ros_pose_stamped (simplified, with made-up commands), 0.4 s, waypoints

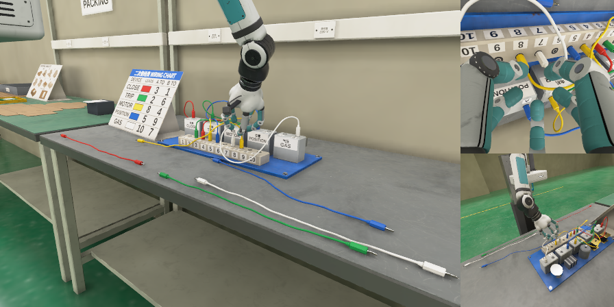R 665 -162 121, 35 42 -84, 68 51 53, 41, tips 0 -29 145, 25 -8 146, 16 22 146, -16 22 146, -25 -8 146. Camera -80 -672 302, 77 57 -29, 59 -80 2
pose: {position: {x: 0.6647, y: -0.1625, z: 0.1209}, orientation: {x: 0.412, y: 0.866, z: 0.276, w: 0.068}}
gripper: {position: 0.0405}
thumb: {thumb_x: 0.0000, thumb_y: -0.0295, thumb_z: 0.1453}
index: {index_x: 0.0248, index_y: -0.0078, index_z: 0.1461}
middle: {middle_x: 0.0164, middle_y: 0.0221, middle_z: 0.1459}
ring: {ring_x: -0.0164, ring_y: 0.0225, ring_z: 0.1457}
little: {little_x: -0.0251, little_y: -0.0080, little_z: 0.1458}

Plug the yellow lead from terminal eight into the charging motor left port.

pose: {position: {x: 0.6496, y: -0.0891, z: 0.1486}, orientation: {x: 0.589, y: 0.771, z: 0.239, w: -0.039}}
gripper: {position: 0.0396}
thumb: {thumb_x: 0.0000, thumb_y: -0.0280, thumb_z: 0.1460}
index: {index_x: 0.0263, index_y: -0.0086, index_z: 0.1465}
middle: {middle_x: 0.0164, middle_y: 0.0226, middle_z: 0.1470}
ring: {ring_x: -0.0164, ring_y: 0.0218, ring_z: 0.1463}
little: {little_x: -0.0256, little_y: -0.0085, little_z: 0.1467}
